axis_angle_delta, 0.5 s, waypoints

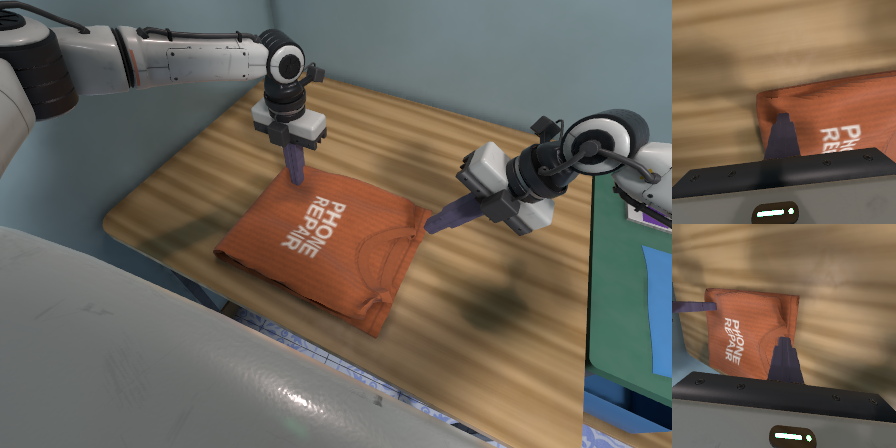R 496 4 873, 1 48 -88, -9 -87 -48, 0. L 541 302 821, 1 0 -100, -5 -100 0, 0. Base. Head 24 54. Camera 136 29 1319, 53 24 -81, 41 -91 0

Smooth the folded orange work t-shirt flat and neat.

right position: -0.2 0.0 0.6; rotation: -0.95 0.32 -0.01 1.2
left position: -0.1 0.2 -0.4; rotation: 0.89 0.46 0.01 0.3
base: 0.0 0.0 0.0
